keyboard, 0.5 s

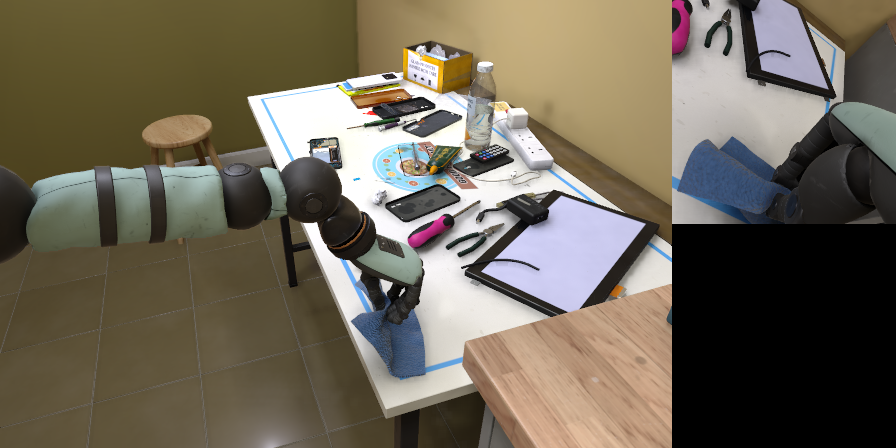R 44 523 549, -7 100 -2, 98 8 19, 0, tips 14 38 125, 21 50 125, 5 48 126, -11 47 122, -28 48 110. Camera 586, -3 57 82, 100 6 0

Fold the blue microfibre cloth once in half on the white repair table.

> d32 f27 w6 k3 j18
